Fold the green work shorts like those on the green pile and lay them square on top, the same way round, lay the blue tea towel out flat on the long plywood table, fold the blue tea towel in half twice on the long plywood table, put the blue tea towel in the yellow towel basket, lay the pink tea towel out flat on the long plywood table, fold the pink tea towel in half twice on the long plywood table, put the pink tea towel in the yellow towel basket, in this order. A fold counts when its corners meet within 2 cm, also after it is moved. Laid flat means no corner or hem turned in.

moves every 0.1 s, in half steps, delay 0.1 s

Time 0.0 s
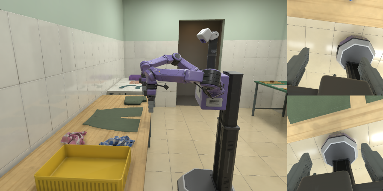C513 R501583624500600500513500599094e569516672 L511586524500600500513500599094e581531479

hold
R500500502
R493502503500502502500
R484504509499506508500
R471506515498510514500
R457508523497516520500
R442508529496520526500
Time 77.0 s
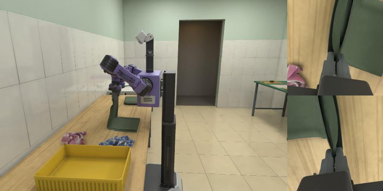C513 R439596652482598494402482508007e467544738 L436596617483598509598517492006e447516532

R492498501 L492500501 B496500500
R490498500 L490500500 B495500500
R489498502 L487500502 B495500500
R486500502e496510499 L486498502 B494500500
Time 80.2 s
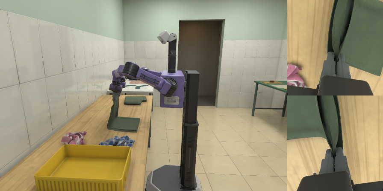C513 R441596652482598494402483507007e500551722 L438596616484598508598517492006e479526536

R456500507 L456500507 B484500500
R458498507 L459500505 B484500500
R460498507 L459500505 B485500499
R461498505e487508482 L461498505 B486500499
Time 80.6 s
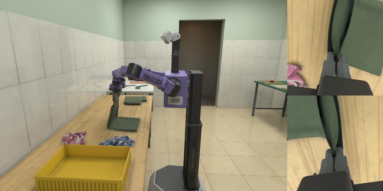C513 R441596652482598494402483508007e506551718 L438596616484598509598517492006e485528538

R461500505 L461500505 B486500500
R462500506 L462500506 B486500500
R467500504 L467498504 B487500500
R469498505 L469498505 B488500500
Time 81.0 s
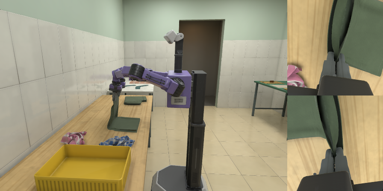C513 R440596652482598494402483508007e509552715 L437596617484598508598517492006e488529540

R471500505 L471500505 B489500500
R471500505 L471500505 B490500500
R473500505 L473500503e492514513 B491500500
R475500504 L475498504 B491500500
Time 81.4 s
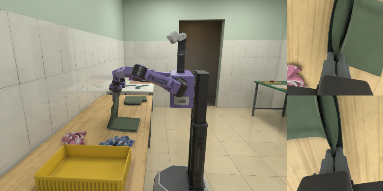C513 R440596652482598494402483508007e512552711 L437596617484598508598517492006e491530542

R479498503 L479500503 B492500500
R481498503 L482500501 B493500500
R483498503 L484498501 B495500500
R486500502 L486500502 B495500500
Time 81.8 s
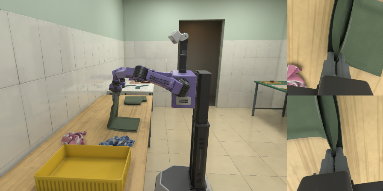C513 R440596652482598494402483508007e514552709 L437596617483598509598517492006e494532543

R487500502 L487500502 B496500500
L492500501 B497500500
R496498501 L496498501
hold
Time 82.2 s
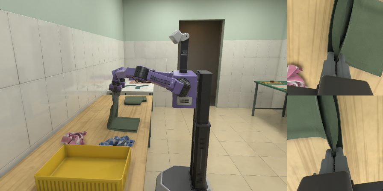C513 R440596652482598494402483508007e515552707 L437596617483598509598517492006e495533544

L498500502
hold
hold
hold
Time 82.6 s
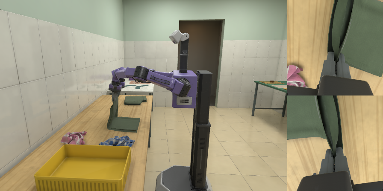C513 R439596652482598494402483508007e515552707 L436596617483598509598517492006e495533545

hold
R506500499 L506502499
R514504498500500502500 L516504499500500502500
R531508497501500506500 L531508497501500506500
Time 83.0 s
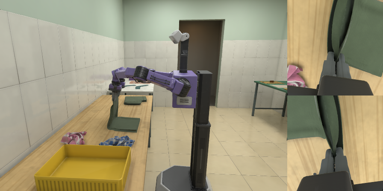C513 R440596652482598494402483508007e515552707 L437596617483598509598517492006e495533545

R547514496501500508500 L547514496501500508500
R564522495502500513500 L566522493500500512500
R576530493502500513500e535514557 L579530491500500514500e518482454
R583538492502500514500e535518555 L587536491502500514500
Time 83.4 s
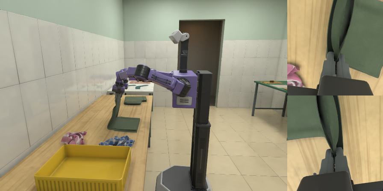C513 R446598652477597495403478508007e518552712 L444599616479597509597522492006e497530541

R587544492502500514500e538520553 L590542493502500514500
R587548492502500514500e538522551 L590548493502500514500
R588554493502500514500 L590554493502500514500
R588560493500500514500 L590560493502500514500
